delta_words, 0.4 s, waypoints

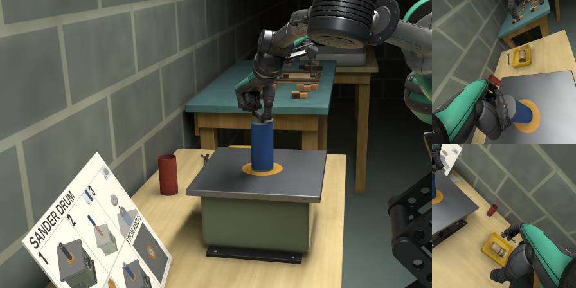R 225 294 1602, 1 100 1, -100 1 7, 76, tips 15 1 125, 24 92 126, 6 92 125, -10 40 66, -22 39 59. L 94 346 1280, 0 100 -1, 40 -1 -92, 2, tips 18 -35 106, 18 -58 109, 7 -45 62, -10 -43 56, -22 -41 51. Base. Camera 633, -1 30 95, 100 4 0

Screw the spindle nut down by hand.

R up 1 near 1 tipaway 0 open 1t500499500i500500500m500500500r500500499l501500499 L right 1 away 1 cw 41 close 2t500493497i502511494m500500500r500500500l501501501 B500500500
